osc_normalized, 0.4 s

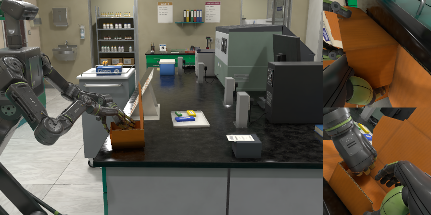R 460 15 79, 30 17 -94, 82 45 34, 67, tips 15 6 124, 21 88 125, 4 88 125, -13 88 122, -28 90 109. L 539 111 29, 78 -1 -63, 4 100 4, 0, tips 17 -40 124, 20 -54 125, 4 -52 125, -12 -50 121, -28 -50 110. Base. Camera 568 -1660 600, 8 97 -25, 100 -8 -1

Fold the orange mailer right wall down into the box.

[-0.136, -0.117, 0.205, 0.000, 0.000, 0.000, -0.20, 0.001, 0.026, -0.001, 0.000, -0.037, 0.000, 0.000, -0.037, 0.000, 0.000, -0.026, 0.000, -0.001, -0.036, -0.004, 0.009, 0.003, -0.018, 0.003, -0.006, 0.002, 1.00, -0.009, 0.003, 0.000, 0.000, 0.000, 0.000, 0.000, 0.000, 0.000, -0.002, -0.008, 0.005, 0.000, 0.000, 0.000, 0.000, 0.000, 0.000]
